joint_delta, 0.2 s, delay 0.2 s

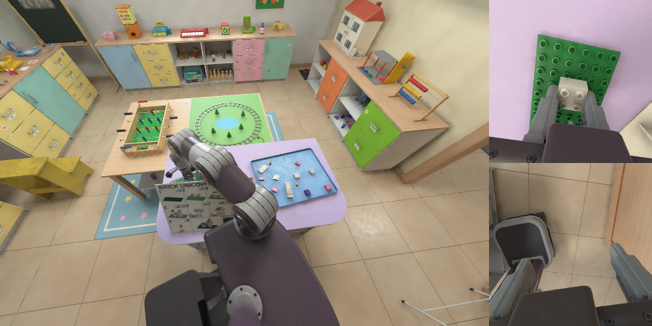R joints 43 19 25 104 0 31 -43, 321 -432 1032, 0 0 -100, 0 -100 0, 94. L joints 112 70 19 61 0 31 -112, -120 626 813, 1 -1 -100, 2 -100 1, 30. Torso joints 809. Base. Head 65 56. Camera -31 66 1673, 24 51 -83, 91 -42 0

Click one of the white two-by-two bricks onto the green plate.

L504504495492486509492470 B500500500
